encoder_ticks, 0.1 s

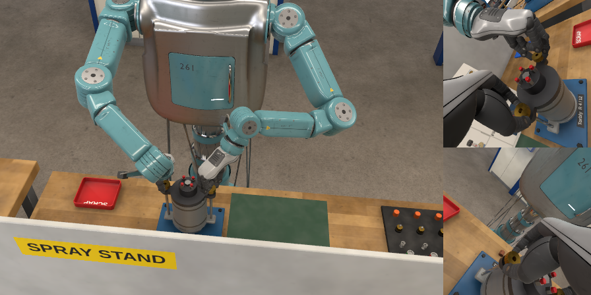R joints 86 6 -99 57 118 -100 -128, 431 -63 188, 0 0 -100, -100 3 0, 11, tips 16 29 124, 16 65 125, 7 45 63. L joints 50 36 -61 118 42 -72 28, 430 68 188, 0 0 -100, -75 67 0, 10, tips 15 -29 124, 15 -65 125, 7 -45 63. Torso joints 394. Base. Camera 1251 190 1190, -70 -8 -71, -12 99 1
3024,2118,919,2692,3389,909,591,11,16,29,124,16,65,125,7,45,63,2618,2453,1354,3393,2525,1228,2366,10,15,-29,124,15,-65,125,7,-45,63,394,0,0,2048

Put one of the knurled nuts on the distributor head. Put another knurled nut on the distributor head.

3024,2197,927,2773,3440,1025,778,0,17,44,120,18,50,120,7,44,63,2669,2474,1336,3322,2731,1309,2085,0,16,-44,119,18,-49,120,7,-45,63,392,0,0,2048
